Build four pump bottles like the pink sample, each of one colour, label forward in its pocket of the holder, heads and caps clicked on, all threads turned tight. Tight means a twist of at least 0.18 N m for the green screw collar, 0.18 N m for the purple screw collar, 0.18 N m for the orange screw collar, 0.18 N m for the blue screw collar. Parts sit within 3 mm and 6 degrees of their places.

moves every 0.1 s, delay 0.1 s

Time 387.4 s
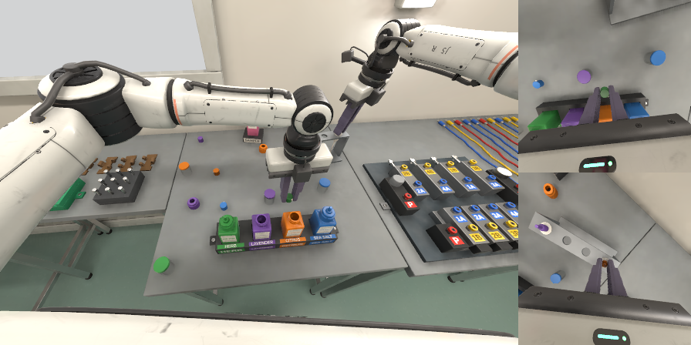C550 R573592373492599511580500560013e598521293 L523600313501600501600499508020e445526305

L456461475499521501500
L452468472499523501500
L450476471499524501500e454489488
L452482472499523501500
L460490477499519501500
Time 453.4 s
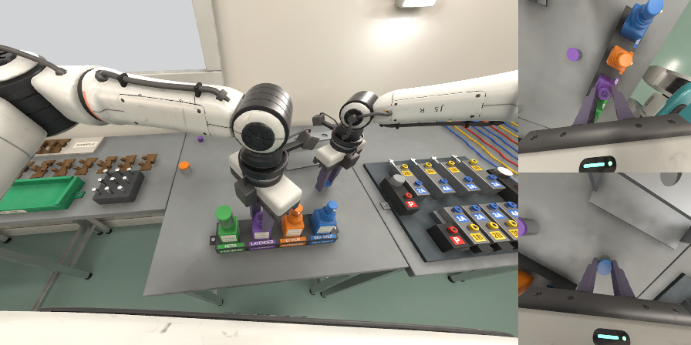C550 R557615333500600500585500553030e607516287 L507595294500600500552500414033e433527304

L501501500500521500500
hold
L500500499
hold
L500500499500501500514
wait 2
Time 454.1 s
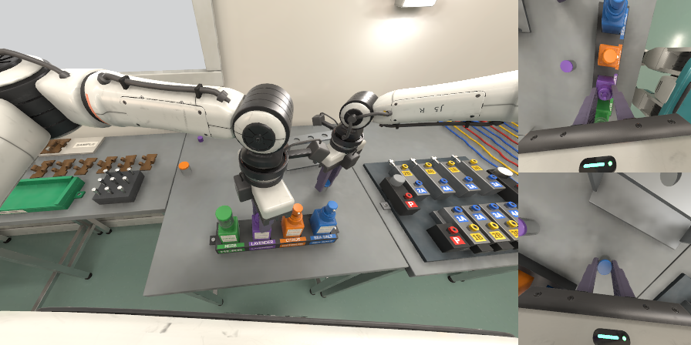C550 R557615333500600500585500553030e607516287 L507595294500600500536500407033e433527304

hold
hold
hold
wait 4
L500498500
L500485500e499489499
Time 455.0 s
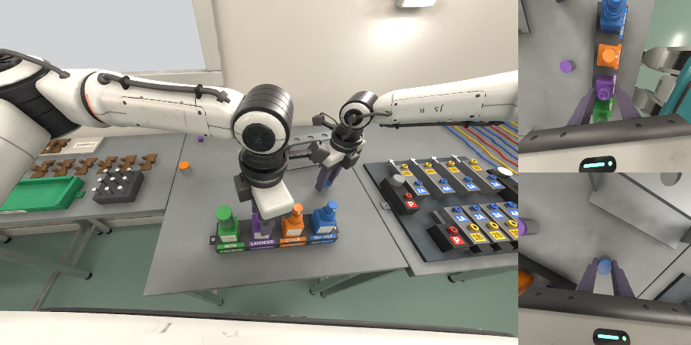C550 R557615333500600500585500553030e607516287 L507595294500600500535500406047e433527304

R500498500 L500472501500499500495e499481498
R500487498 L497467505500494500500
R498474494 L493470510499488501500
R495461485 L488480520499476501500
R492453476 L482492529499465502500
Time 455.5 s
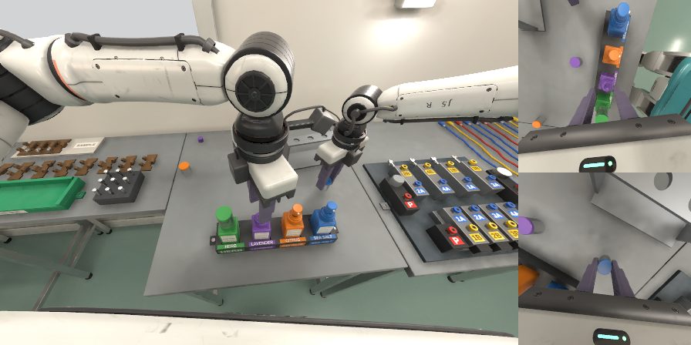C550 R557608331500600500585500553030e609511284 L505582297499600499548500412042e430519302

R490451470 L477501535498458502500e482498495
R489451468 L476506539498454502500e482500495
R489452467 L475509541498453502500e484503496
R489455467 L475511540497453501500e484505496
R489467466 L475513540498452500500
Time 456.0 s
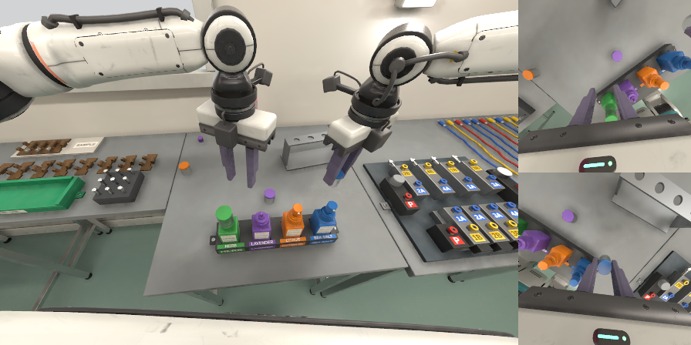C550 R551581315500600501585499553030e614497274 L492583317499600493597500477042e421520300

R488481465e501486488 L476513540498452500500
R489493468e499489492 L476512540498453500500
R491501474 L475512540498453499500
R495503485 L475513540498453499500
L475513540498453498500e493506498
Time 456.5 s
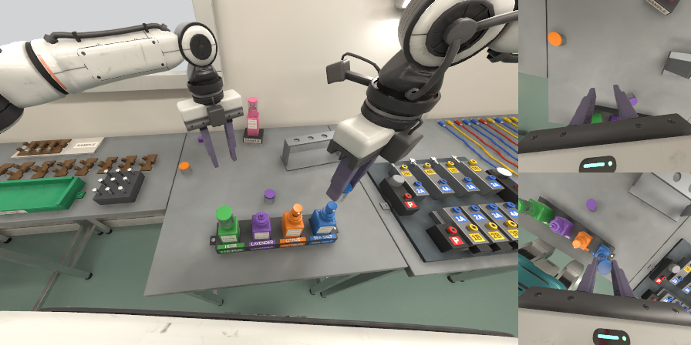C550 R546575299500600501585499553030e614493270 L479590339508599490578500563042e415525298

L476512540499452498500e494505498
L476511540500452498500e495505498
L476512540500453498500e497508499
R500500500 L476512540501453497500e498506500
L476513540501452497500
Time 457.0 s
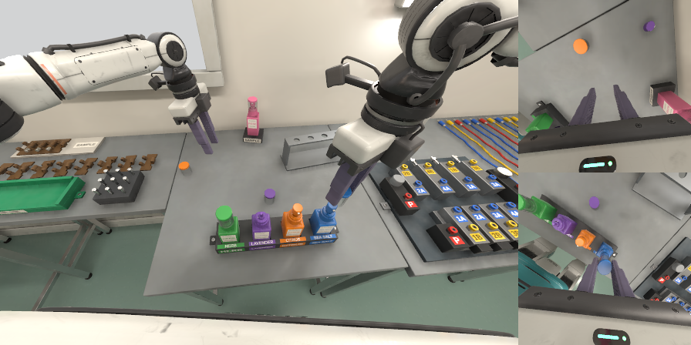C550 R546575298500600500585500553030e614493270 L464598363518598501490501599042e413529298

L475512540502452498500
L476512540502453498500
L476512540502453498500
L476512539503454498500e517504507
L478511536503457499500
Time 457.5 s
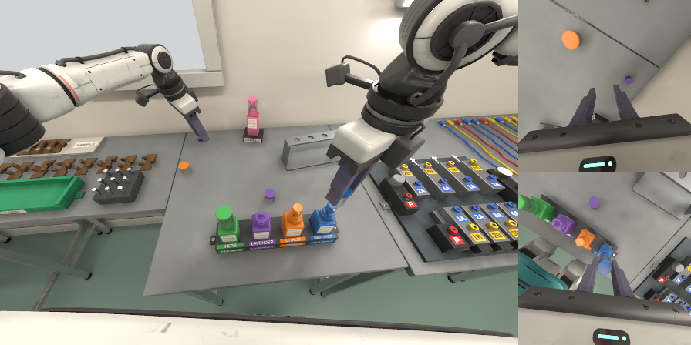C550 R546575298500600500585500553030e614493270 L451604383514597517420501561042e419532300

L482508530503465500500
L488507521502474500500
L494503511502486500500
L499501504
hold
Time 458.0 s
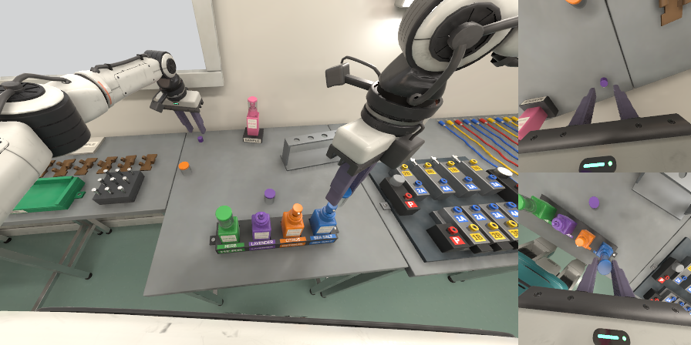C550 R546575298500600500585500553030e614493270 L444607394504597525401500516042e428535303

L500500500
R500501500 L500502500
R500506500 L500512500
R500512500 L501523499
R500517500 L501526500
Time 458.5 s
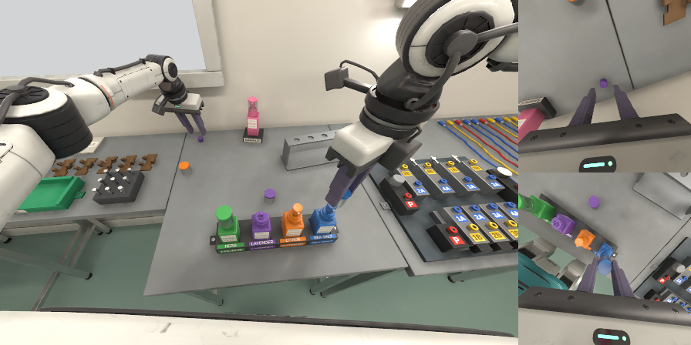C550 R546578298500600500585500553030e614494270 L444614394504597526401500516042e429538303

R500519500 L500521500
R500517500 L500511500
R500513500 L500503500
R500510500
R500508500
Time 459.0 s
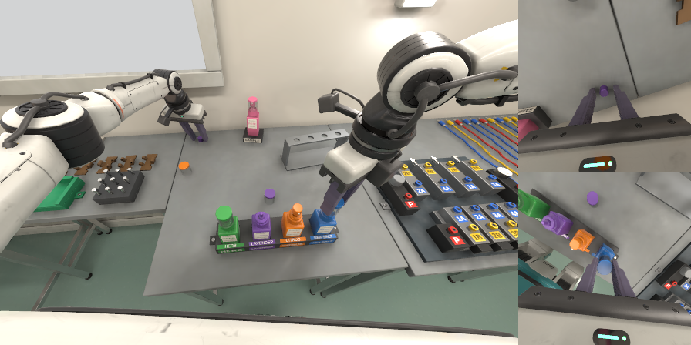C550 R546586298500600500585500553031e613497273 L444618394504597526401500516042e430541303

R500507500e498499502
R500506500
hold
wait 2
R500506500
R500510500
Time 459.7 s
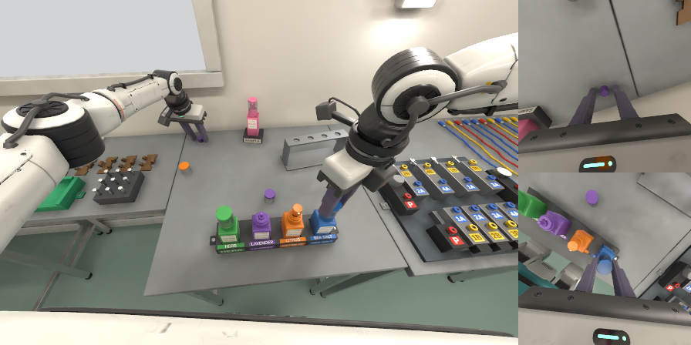C550 R546588298500600500585500553032e613497274 L444619394504597526401500516042e430541303

R500512500
R500514500
R500514500
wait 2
R500508500
R500502500
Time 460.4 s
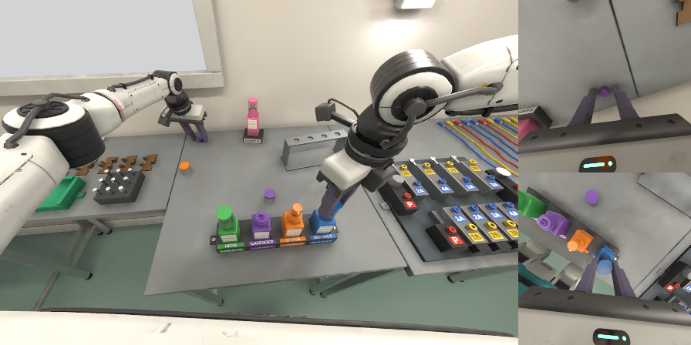C550 R546588299500600500585500553032e613497275 L444619394504596526401500516042e430542304

R500498500
R500494500
R500493500
hold
hold
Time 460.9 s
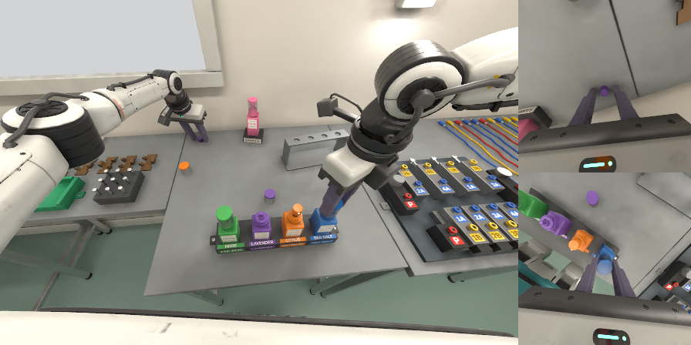C550 R546586298500600500585500553032e613497273 L444618394504597526401500516042e430541303

R500500500
L500501500500500500466
R500503500
R500505500 L500500500
R500505500
R500503500500500500516
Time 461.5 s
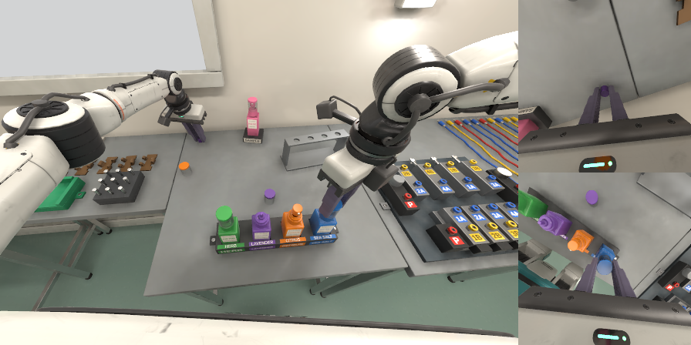C550 R546588298500600500585500553032e613497274 L444618394504597526401500516020e430541303

hold
hold
hold
hold
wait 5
R500498500 L501498499
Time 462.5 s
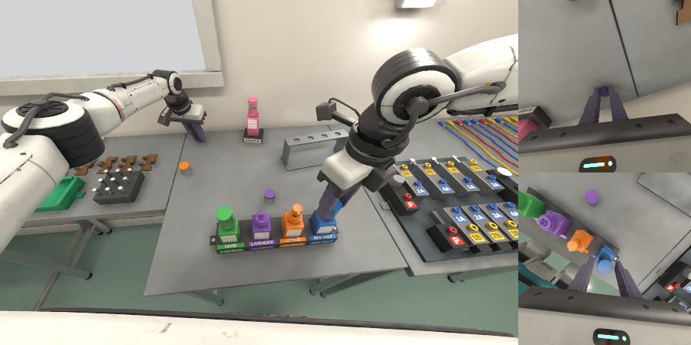C550 R546588298500600500585500553048e613497274 L444618394504597526401500516020e430541303

R500486500 L503488495500503500500
R501473502501500501506 L506478490500508500500
R504471506505500503500e511492482 L513476479499517500500e469480492
R507476510508500504500 L520480467499525500500e463481488
R512481514511500506500 L526482457499533500500e463484484
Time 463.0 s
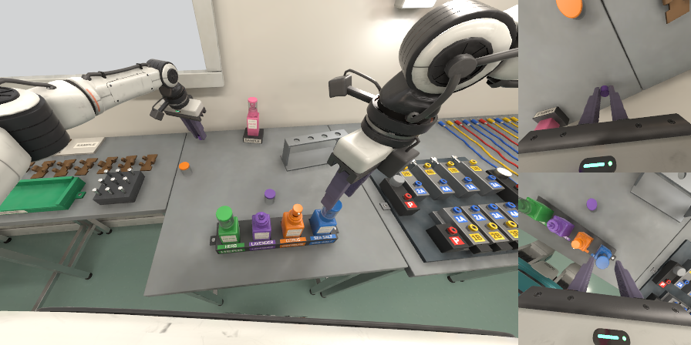C550 R548577301496600507585500553052e618495267 L449610385510597524408499539020e417534299

R515485520514500509500 L531482450499539500500e467487483
R516489521515500510500 L534481446499541500500
R513492517512500508500 L535480445499542499500
R507496510508500504500 L534481445499543499500
R502499505 L534481445499543500500e495491496
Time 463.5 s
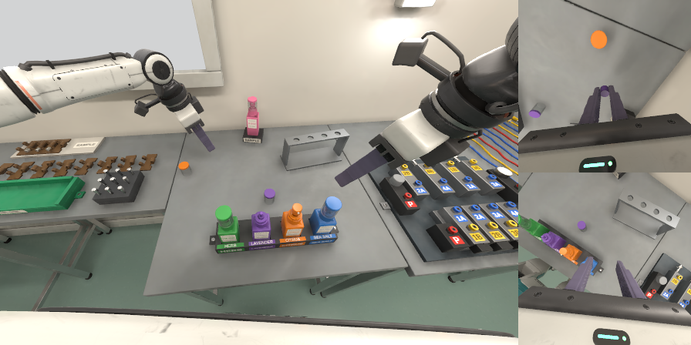C550 R554571310482594528585500553054e632504253 L467598357524597511461499592020e403528292

L534481445499543500500
L535480445499543500500
L535481446499543500500
L535481446499543500500
L535480445499542500500e522489511
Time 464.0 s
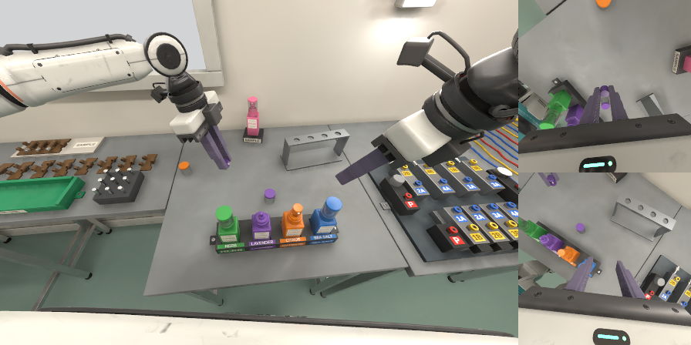C550 R554571310482594529585500553054e632504253 L486588327524597491539499592020e407525294

L534480445499542500500
L534482446499541500500
L533485448499540500500
L528490456499535500500e534494511
L521496465499527500500e529495508
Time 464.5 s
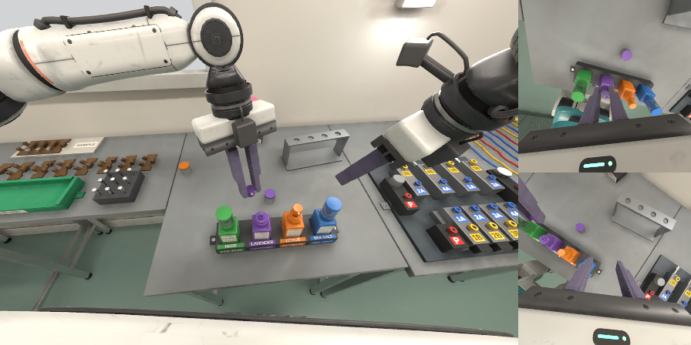C550 R554571310482594529585500553054e632504253 L504579299510597477592500540020e424520301

L513500479499516499500
R500500500 L505501492499506499500
L501500499
hold
hold
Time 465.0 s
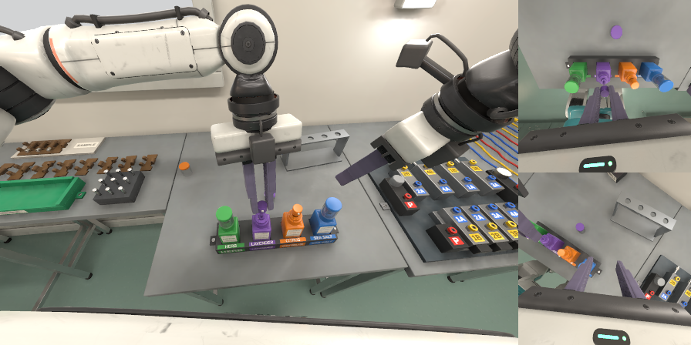C550 R554571310482594529585500553054e632504253 L508579294507596475597500526020e429520302

L500503501
L499507501
L499510501
L500511501
L500510501
L500508500
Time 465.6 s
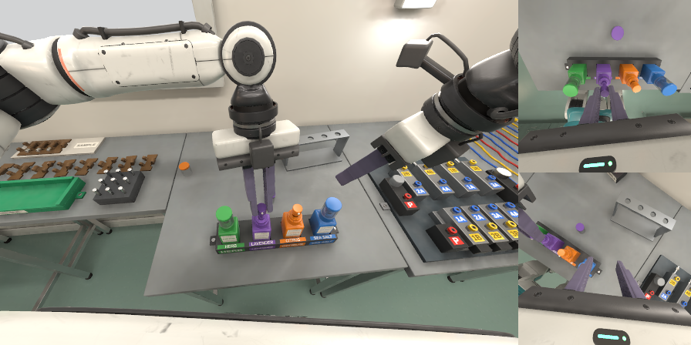C550 R554571310482594529585500553054e632504253 L507584294507596475597500526020e428523302

L500507500
L500507500
L500508500
hold
hold
L500502500
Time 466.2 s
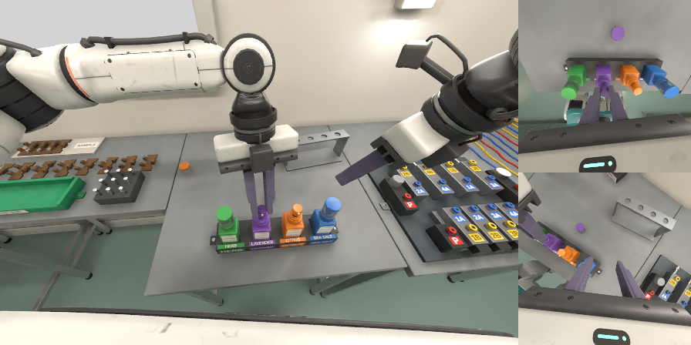C550 R554571310482594529585500553054e632504254 L508585294507596474597500526020e428524303

L500497500
L500493500
L499492499
L499498500
L500505500
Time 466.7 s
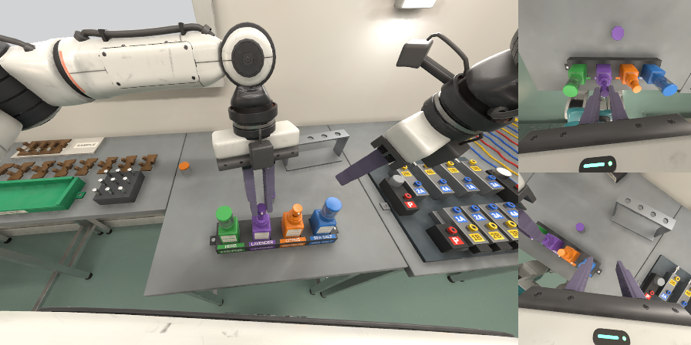C550 R554571310482594529585500553054e632504253 L507583294507597475597500526020e428523302

L500508500
L500508500e501500500
L500507500
L500506500
hold
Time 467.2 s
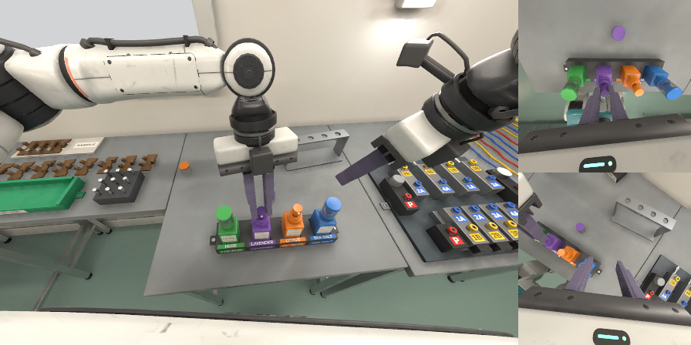C550 R554571310482594529585500553054e632504253 L507586294507596474597500526020e428523302

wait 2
L500507501
L500511500
L500514500
L500516500
hold
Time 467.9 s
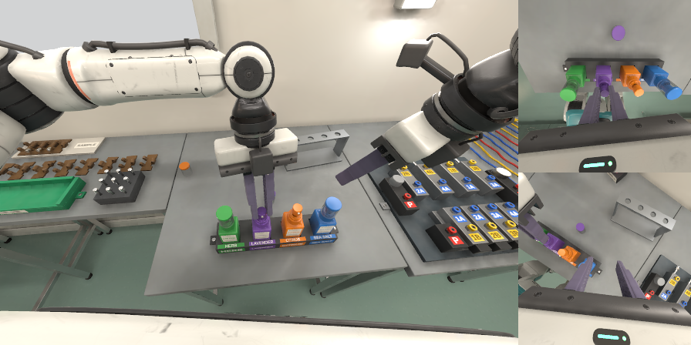C550 R554571310482594529585500553054e632504254 L508587294507596474596500526020e428524303

L500516501501500501500
hold
hold
L500509500
L500503500
L500498500
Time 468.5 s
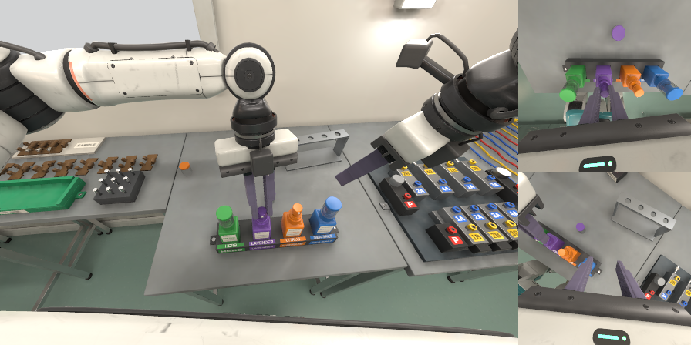C550 R554571310482594529585500553054e632504253 L507587294507597475597500526020e428524302

L500494500
L500494500
hold
hold
L500502501
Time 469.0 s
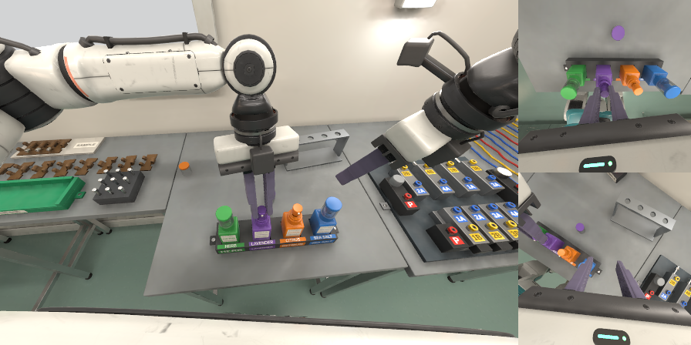C550 R554571310482594529585500553054e632504253 L507585294507597475596500526020e428523302

L500504500
L500505500
L500504500500500500516
hold
hold
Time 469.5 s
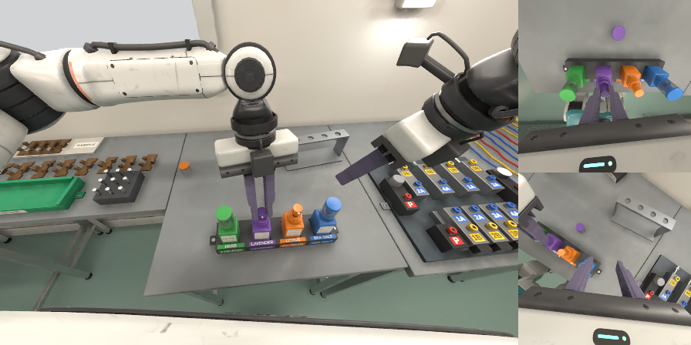C550 R554571310482594529585500553054e632504253 L507587294507597475597500526028e428524302

hold
hold
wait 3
L500498500
L500487501
L498475502500500500518e498484497
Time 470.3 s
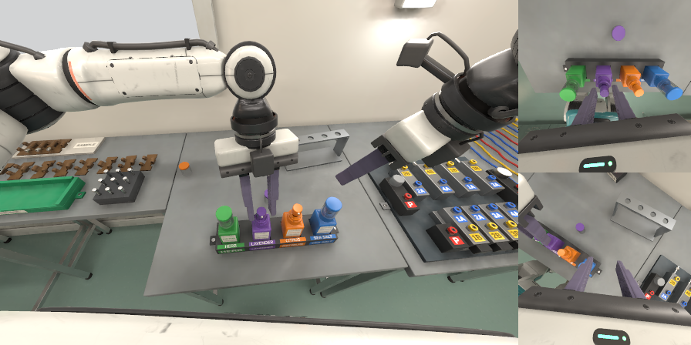C550 R554571310482594529585500553054e632504253 L508584294507597475596500526036e428523302

L492474507501500500500
L484480514502500501500
L472491524503500501500
R498501501 L462501534504500501500
R488507504497500499500 L457511538505500501500
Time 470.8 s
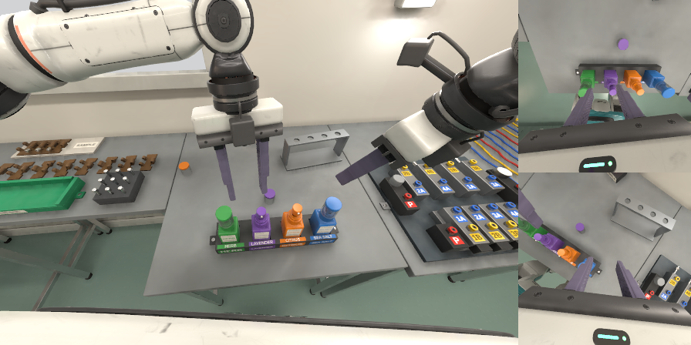C550 R554571310482594529585500553054e632504254 L496576304506598479596500526054e419519299

R476515508495500497500 L455518539505500502500e470508489
R465525512492500495500 L455522539505500502500e474507489
R457532514491500494500 L456522539505500502500
R454537515491500494500 L457522538505500502500
R454538515491500495500e438505549 L457523538505500502500
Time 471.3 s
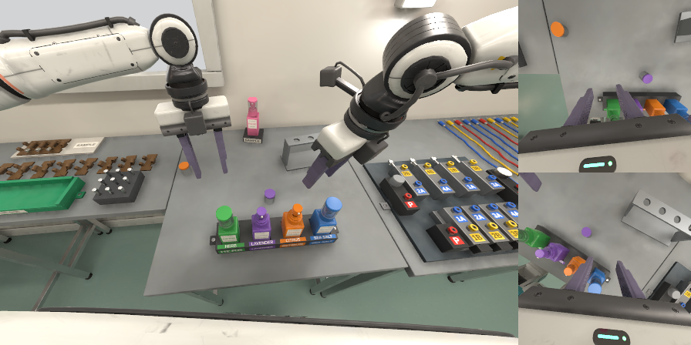C550 R532587317492599513585500553054e608498279 L469589327503599489596500526054e406525293

R456537514491500495500 L457522538506500501500
R459534514492500495500 L457522538506500501500
R466527511494500496500 L459521537506500502500
R476519508496500498500 L462520534505500502500e494505496
R488510505498500499500 L470516527504500501500
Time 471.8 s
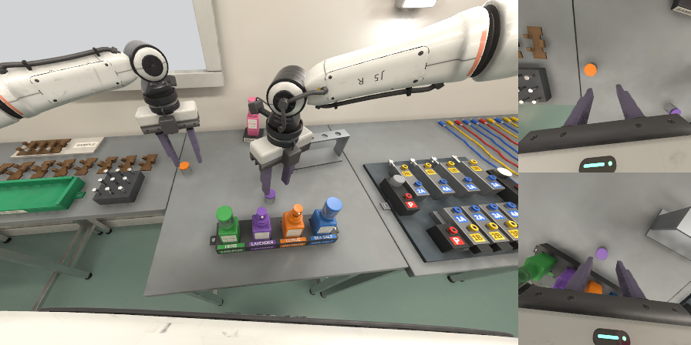C550 R514602322500600500585500553054e580507295 L446600346500600498596500526054e400530289

L478511520503500501500
L489505510
L497501503
L500500500501500500500
hold
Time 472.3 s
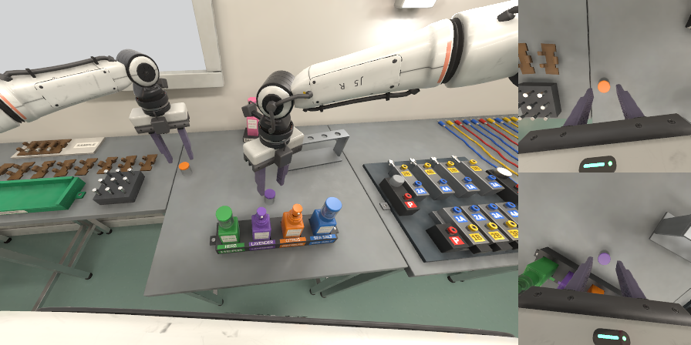C550 R514602323500600500585500553054e578508296 L442603350500600500597500526054e399532289

R500502500 L500502500
R500515500 L501515500
R499529499 L500528500
R499531499 L500532500
R500526500 L500526500
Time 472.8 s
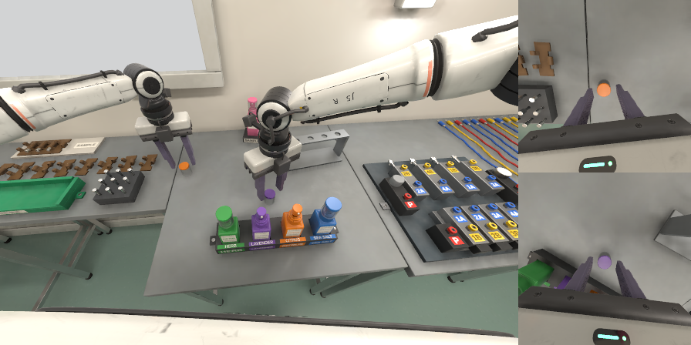C550 R514612322500600500585500553054e577513297 L442612350500600500597500526054e399536289

R500515500 L500515500
hold
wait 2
R500500500500500500464 L500500500500500500464
hold
hold
